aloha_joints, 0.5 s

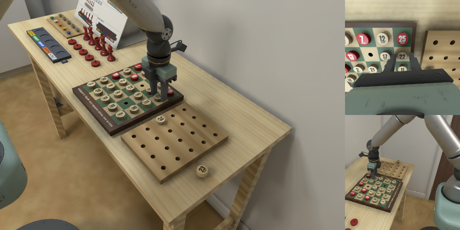R joints 3 39 0 100 0 41 -8, 574 -25 43, 0 0 -100, 9 -100 0, 37. Torso joints 491. Camera 159 -577 588, 48 56 -68, 78 -63 4
[0.046, 0.683, 0.001, 1.740, -0.002, 0.719, -0.132, 0.34, 0.491]

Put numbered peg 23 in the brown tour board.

[0.151, 0.619, 0.029, 1.765, -0.025, 0.755, -0.306, 0.34, 0.491]
